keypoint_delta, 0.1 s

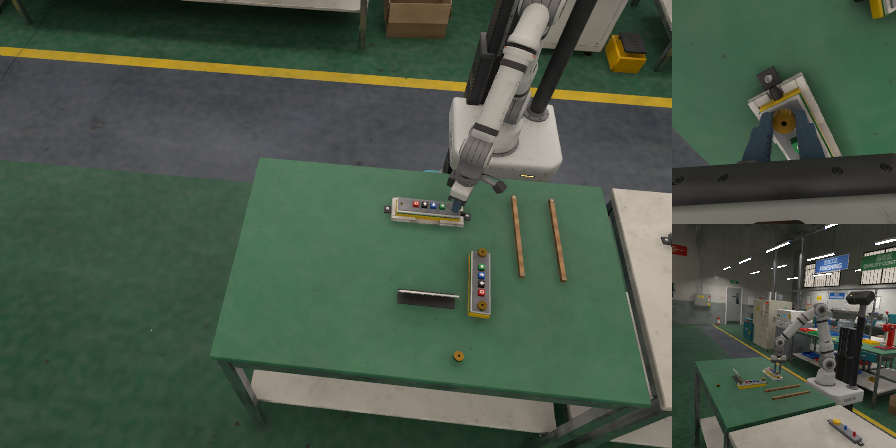R 349 1149 823, 0 100 0, -49 0 -87, 23. Base. Camera 1206, 0 83 55, 100 0 0

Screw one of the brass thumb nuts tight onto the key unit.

R500500500496500474504500526 B500500500
